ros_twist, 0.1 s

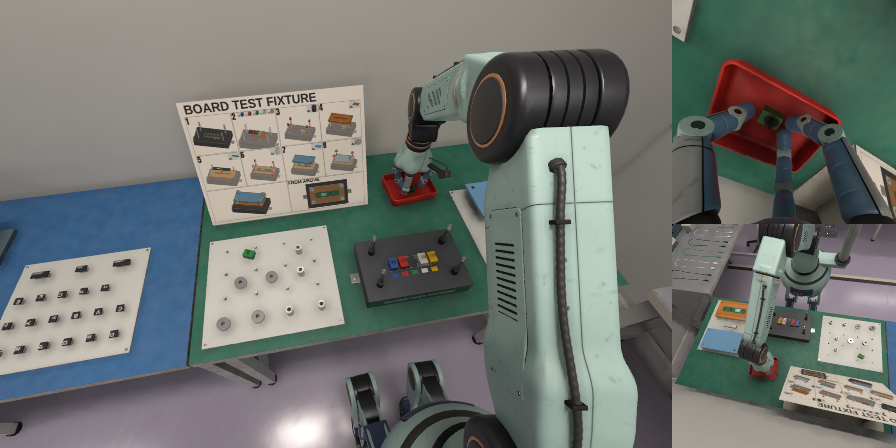R 551 -88 28, -1 0 -100, -7 100 0, 28, tips 0 -45 147, 9 5 147, -9 5 147. Base. Head -10 56. Camera 50 198 643, 55 -10 -83, -17 -98 0

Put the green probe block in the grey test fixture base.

twist: {linear: {x: -0.004, y: 0.016, z: 0.096}, angular: {x: 0.00, y: 0.00, z: 0.00}}
gripper: {position: 0.027}
thumb: {thumb_x: 0.000, thumb_y: 0.000, thumb_z: 0.000}
index: {index_x: 0.000, index_y: 0.000, index_z: 0.000}
middle: {middle_x: 0.000, middle_y: 0.000, middle_z: 0.000}
cmd_vel: {linear: {x: 0.000, y: 0.000}, angular: {z: 0.00}}
head: {pan: 0.00, tilt: 0.00}
